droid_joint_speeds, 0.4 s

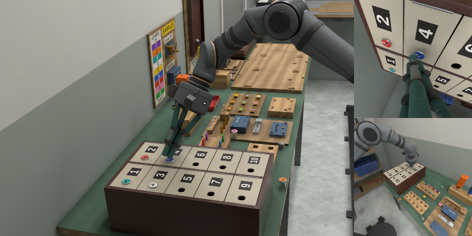R joints -38 54 49 78 30 56 -22, 716 107 163, 35 45 -82, -51 -65 -57, 4. Torso joints 788. Base. Camera 315 1107 755, 31 -85 -41, -95 -32 -6

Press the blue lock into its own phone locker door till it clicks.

[-0.01, 0.00, 0.11, -0.02, 0.08, -0.07, -0.06, 0.95, 0.000, 0.000, 0.000, 0.000]
